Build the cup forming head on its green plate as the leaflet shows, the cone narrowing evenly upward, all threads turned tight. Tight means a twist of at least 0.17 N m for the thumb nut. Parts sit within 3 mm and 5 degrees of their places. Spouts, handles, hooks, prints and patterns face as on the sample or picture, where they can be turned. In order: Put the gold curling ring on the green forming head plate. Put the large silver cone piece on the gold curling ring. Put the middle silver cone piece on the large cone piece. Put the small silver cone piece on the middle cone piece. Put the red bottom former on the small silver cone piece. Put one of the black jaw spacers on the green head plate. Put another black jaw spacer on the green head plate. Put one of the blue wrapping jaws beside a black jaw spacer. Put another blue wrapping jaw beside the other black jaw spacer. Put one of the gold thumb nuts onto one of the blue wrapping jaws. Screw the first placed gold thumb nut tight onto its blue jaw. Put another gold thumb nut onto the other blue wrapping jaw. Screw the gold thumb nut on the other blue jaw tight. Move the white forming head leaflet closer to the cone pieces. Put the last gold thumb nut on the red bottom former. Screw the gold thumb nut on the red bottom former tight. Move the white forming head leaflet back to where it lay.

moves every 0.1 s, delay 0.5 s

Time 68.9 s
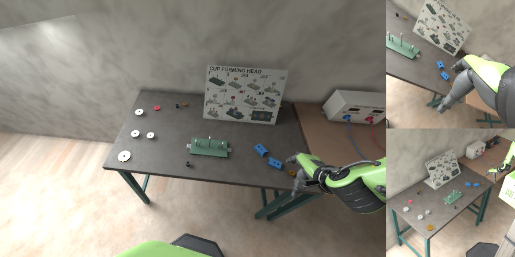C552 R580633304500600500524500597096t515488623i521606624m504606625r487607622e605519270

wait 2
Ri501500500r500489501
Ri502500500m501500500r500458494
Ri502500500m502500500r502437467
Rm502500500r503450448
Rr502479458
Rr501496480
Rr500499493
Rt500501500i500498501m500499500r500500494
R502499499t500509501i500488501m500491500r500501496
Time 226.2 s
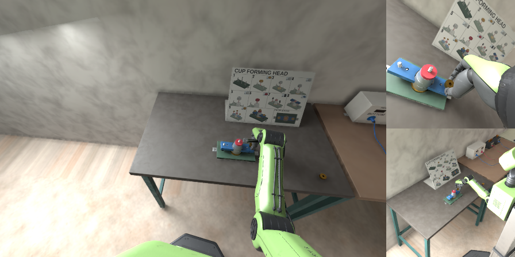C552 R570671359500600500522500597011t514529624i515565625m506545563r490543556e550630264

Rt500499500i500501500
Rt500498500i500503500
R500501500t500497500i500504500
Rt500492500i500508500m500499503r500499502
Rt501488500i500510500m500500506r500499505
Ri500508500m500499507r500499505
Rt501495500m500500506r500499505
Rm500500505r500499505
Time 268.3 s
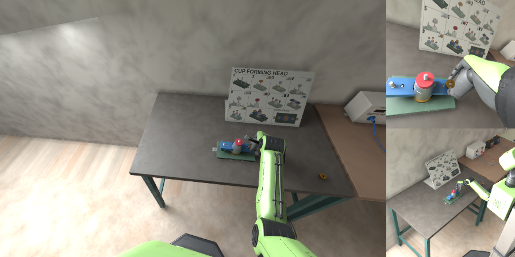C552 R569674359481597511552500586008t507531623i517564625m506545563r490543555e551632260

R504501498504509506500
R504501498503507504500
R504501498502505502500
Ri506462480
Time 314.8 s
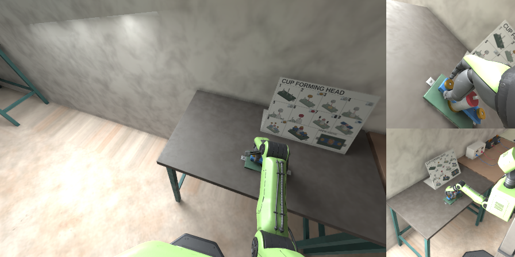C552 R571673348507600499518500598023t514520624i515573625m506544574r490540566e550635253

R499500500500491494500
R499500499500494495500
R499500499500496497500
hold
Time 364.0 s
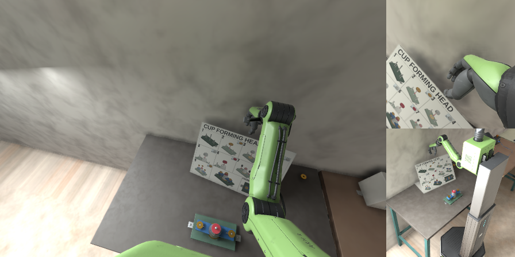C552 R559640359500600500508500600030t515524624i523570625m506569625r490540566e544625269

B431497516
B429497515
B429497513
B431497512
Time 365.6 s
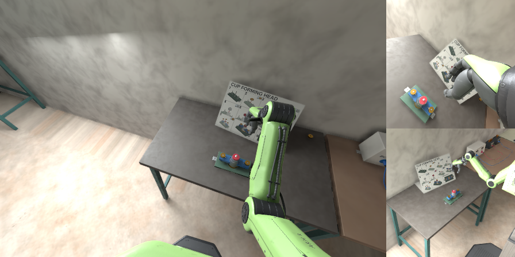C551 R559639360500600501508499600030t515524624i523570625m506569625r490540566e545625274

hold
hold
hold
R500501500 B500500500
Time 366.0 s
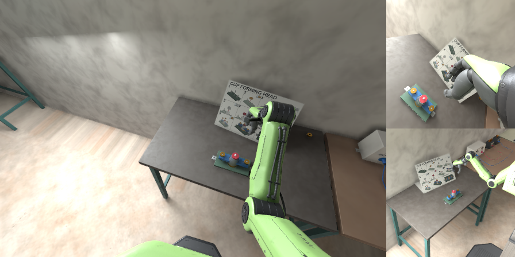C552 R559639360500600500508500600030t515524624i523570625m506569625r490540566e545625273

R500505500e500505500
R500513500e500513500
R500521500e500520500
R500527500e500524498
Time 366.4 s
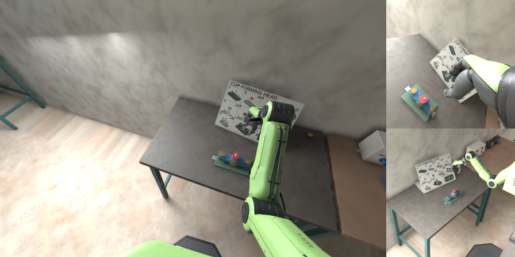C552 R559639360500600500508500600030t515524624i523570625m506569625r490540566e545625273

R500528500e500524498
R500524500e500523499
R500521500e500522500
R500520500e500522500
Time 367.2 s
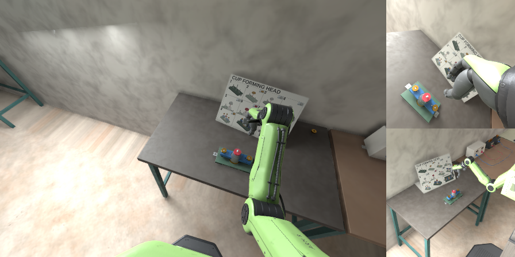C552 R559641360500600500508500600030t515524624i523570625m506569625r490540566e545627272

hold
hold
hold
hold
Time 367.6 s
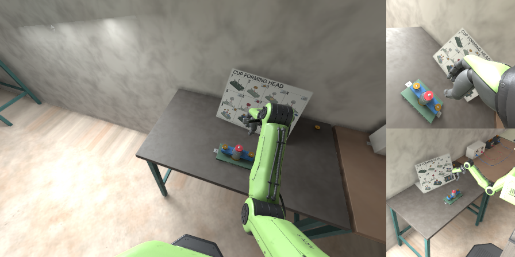C552 R559641360500600500508500600030t515524624i523570625m506569625r490540566e545627272

hold
R502506495500501500500
R505512490500503500500
R509519483500505500500
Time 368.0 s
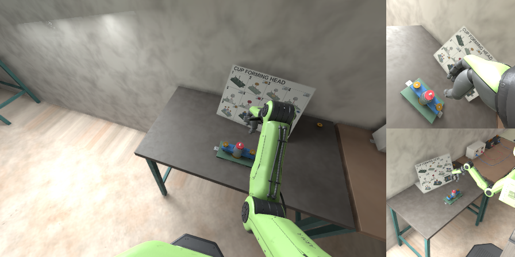C552 R559639360500600500508500600030t515524624i523570625m506569625r490540566e545625273

R511523477500506500500
R512525473500506500500
R511523473500506500500
R508518478500505500500
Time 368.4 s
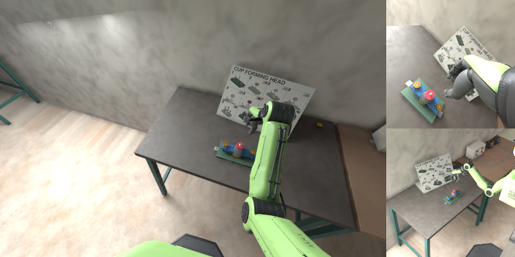C552 R559640358500600500509500600030t515524624i523570625m506569625r490540566e545627271

R506513485500503500500
R503507493
hold
hold
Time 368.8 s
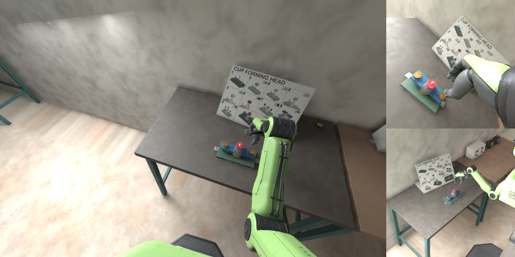C552 R563649349500600500518500598030t515524624i523570625m506569625r490540566e547633259

hold
Rt500496501i500505502m500496498
R500500499500500500500t500485502i498517503m499483486
Rt500473501i496528501m499477470
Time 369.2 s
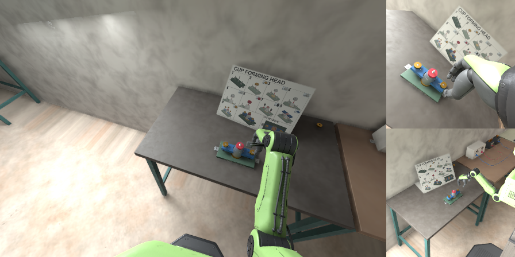C552 R565654344500600500522500598030t515524624i523570625m506569625r490540566e547634254

R500500500t500470498i495529497m500481460
Rt501478496i494518495m501492466
Rm501497484
Rm500499494
Rm500500496
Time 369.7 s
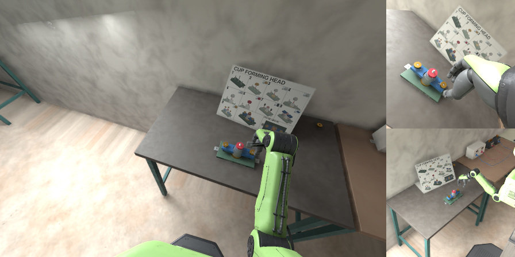C552 R565654344500600500522500598039t515515626i522582628m505557616r490540566e547635254

Rm500501497
R503502501499501500500t499514502i499493500
R509506502499503500500t499518502i499489500
R517512504499506500500t500516501i500489500
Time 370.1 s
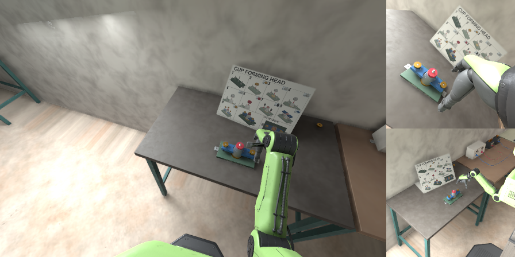C552 R566654344500600500522500598069t515489623i516602625m506543578r490540566e547634254

R526518505498509501500t500512500i500490500
R534521506498511500500t500512500i500488500
R542524505498513500500t500513500i500489500
R546525503498514500500t500505500i500490500
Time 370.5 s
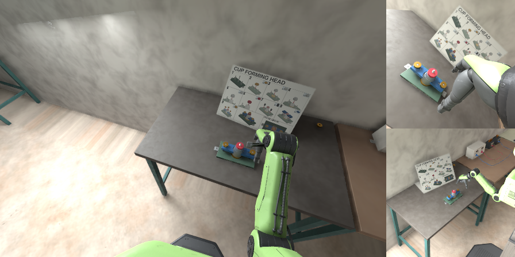C552 R566654344500600500522500598066t515491623i515600625m506544575r490540566e548634255

R549523500499515500500t500502500i500495500
R549521497499515500500t500502500i500496500
R550519495500515499500
R551518493500514499500t500503499i500494499m500500499
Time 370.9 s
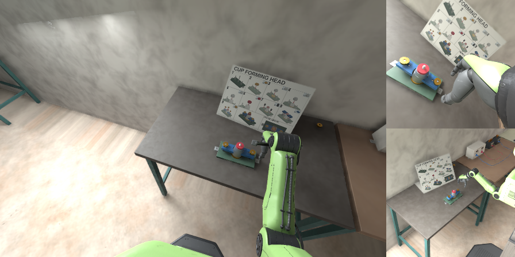C552 R578662346499600497535503594035t515513625i515582626m506544575r490540566e557633256

R552516490500514499500t501510498i501488498m500500497r500500498
R551513488500515499500t500501500i500501500m501500500r500500501
R551511486501515499500t500498501m500500501r500500501
R551510484502515499500r500500501
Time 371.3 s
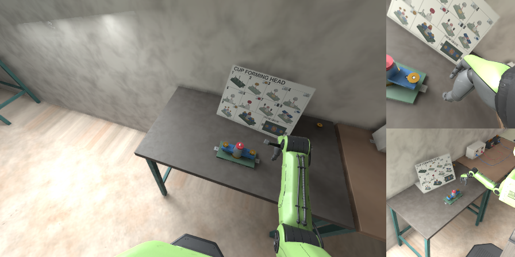C552 R597672346498600495554505584027t515518625i515575626m506544575r490540566e568629257

R550509481502514499500
R547506481502513498500
R542504481501512499500
R533502484501510499500
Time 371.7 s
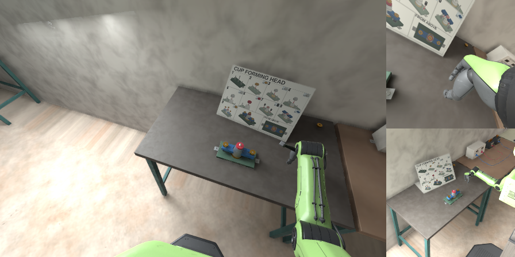C552 R618678343498600495571505571019t515523624i515570625m507544573r490540566e577625258

R523501488501507499500
R514500492501504499500
hold
hold
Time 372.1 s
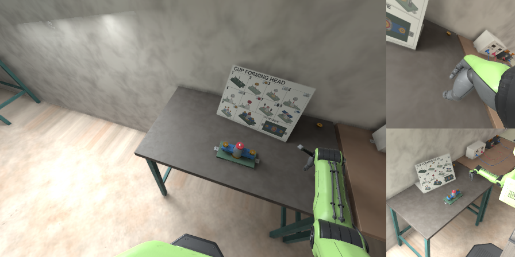C552 R638682336499600498583502555024t515520625i515574625m506544574r490540566e585620258

hold
B501500500
B509500500
B521500500
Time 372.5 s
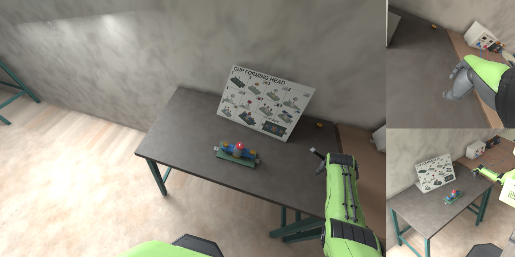C552 R647683332500600500588501548024t515520625i515574625m506544574r490540566e588618257

B529500500
B525500501
hold
R499498497
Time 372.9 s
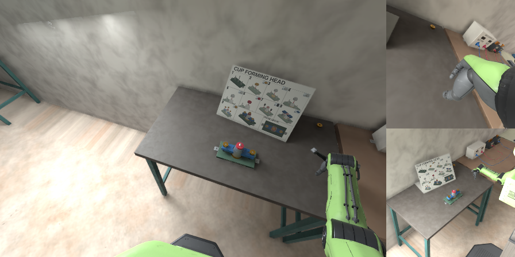C551 R647682332500600500588500548024t515520625i515574625m506544574r490540566e589619258

hold
hold
hold
hold
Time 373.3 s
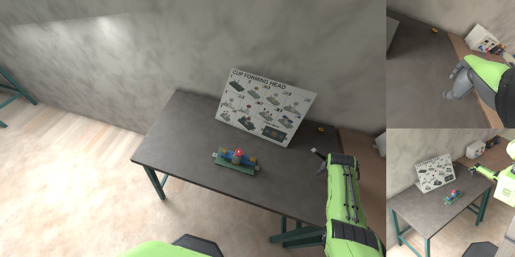C552 R646683330500600499588501548024t515520625i515574625m506544574r490540566e588618254

hold
hold
hold
hold
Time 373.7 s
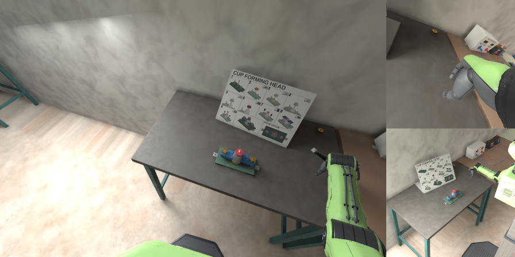C551 R647682331500600500588500548024t515520625i515574625m506544574r490540566e589619257

hold
B503500499
B511500498
B522500496
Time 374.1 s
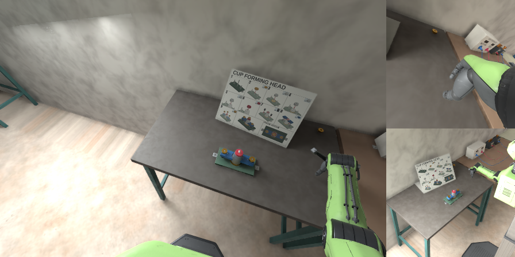C551 R647682332500600500588500548024t515520625i515574625m506544574r490540566e589619258

B534500494
B543500491
B552500489
B558499488
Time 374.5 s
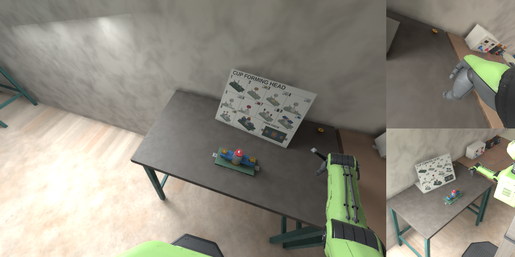C551 R647682332500600500588500548024t515520625i515574625m506544574r490540566e589619258

B564499487
B568499486
B571499486
B572499485
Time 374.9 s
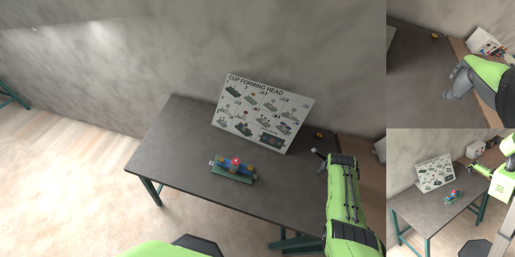C552 R647682331500600500588500548024t515520625i515574625m506544574r490540566e588619257

B570499486
B567499487
B562499487
B556499489
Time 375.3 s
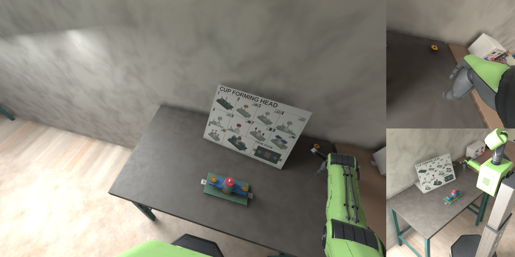C552 R647682331500600500588500548024t515520625i515574625m506544574r490540566e588618257

B549500490
B540500492
B530500493
B519500495
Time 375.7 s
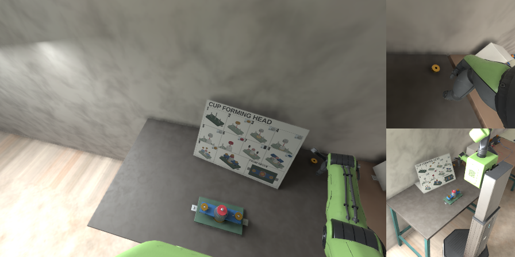C552 R647683331500600499588500548024t515520625i515574625m506544574r490540566e588618257

B509500498
hold
hold
hold
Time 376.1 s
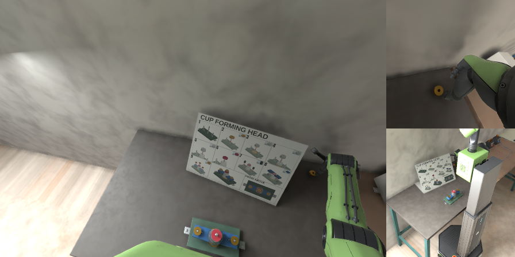C552 R647683331500600499588501548024t515520625i515574625m506544574r490540566e588618256

hold
hold
R495500503500498500500
R491500505500497500500
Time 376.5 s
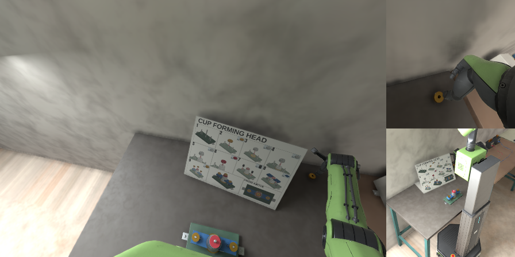C551 R647682332500600500588500548024t515520625i515574625m506544574r490540566e588618257

R489500506500496500500
R490500505500497500500
R493501504500498500500
hold
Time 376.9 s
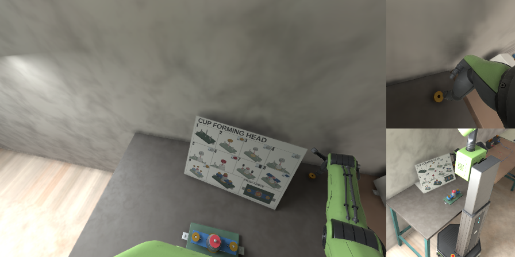C552 R646682332500600500588500548024t515520625i515574625m506544574r490540566e588619257

hold
hold
hold
R497499496
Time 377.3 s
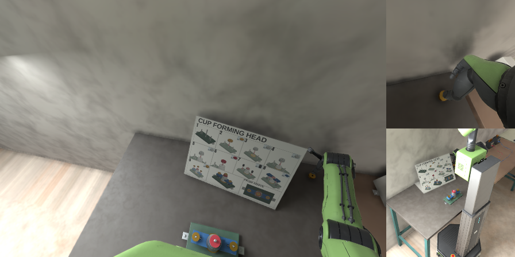C552 R642683334500600500585500552024t515520625i515574625m506544574r490540566e587620257

R494499491500501500500
R492500488
R492499489501501500500
R495499494
R498500498
hold
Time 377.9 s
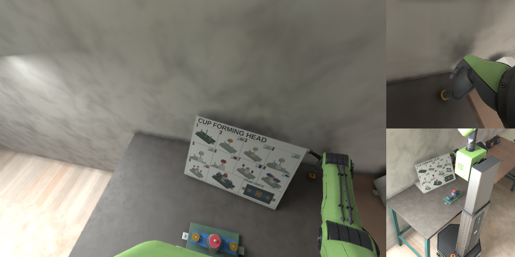C552 R641682332500600500586500552024t515520625i515574625m506544574r490540566e586621255

hold
hold
hold
R500508500500499500500
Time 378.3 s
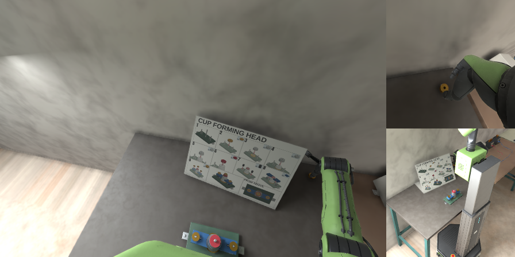C551 R639682329500600501586499551024t515520625i515574625m506544574r490540566e586623250

R500516500500498500500
R499520499500497500500
R499518499500497500500
R500512499
hold
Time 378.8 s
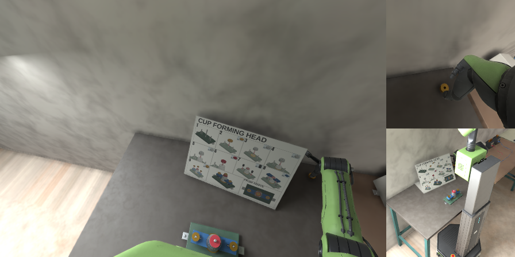C552 R639682330500600501586500551024t515520625i515574625m506544574r490540566e586623251

hold
hold
hold
hold
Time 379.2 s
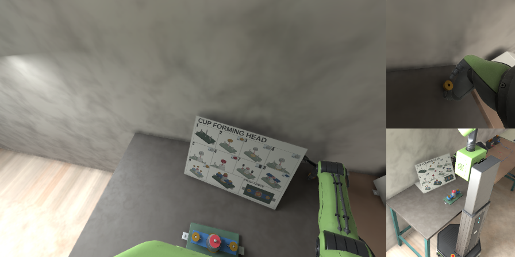C552 R639690329500600500584500554024t515520625i515574625m506544574r490540566e584623252

hold
Rt500507500i500495500
hold
Rt500507500i500495500
Rt500506500i500495500
Rt500505500i500495500
Rt500500499i500497500
Rt500506498i500494498m500500499r500500499
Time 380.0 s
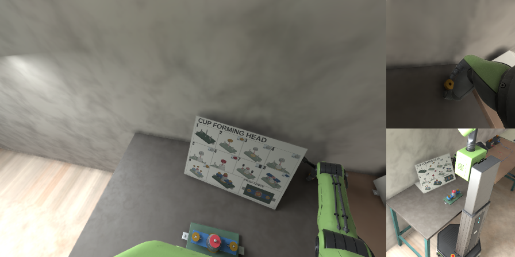C552 R639691329500600500584500554020t515523625i515572625m506544574r490540566e584623252

Rt501513496i502488496m500500497r500500497
Rt501518495i502484495
Rm500500497r500500497
Rm500500497r500500497
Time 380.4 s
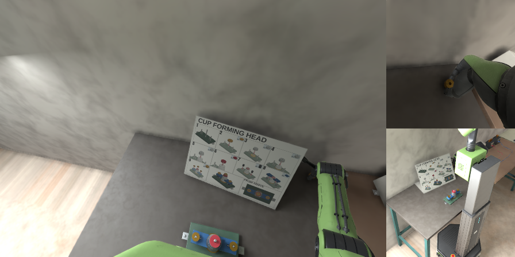C552 R639691329500600500584500554013t515528625i515568626m506544574r490540566e584623252

Rm500500497
Rm500500497r500500497
hold
Rm500500497r500501497
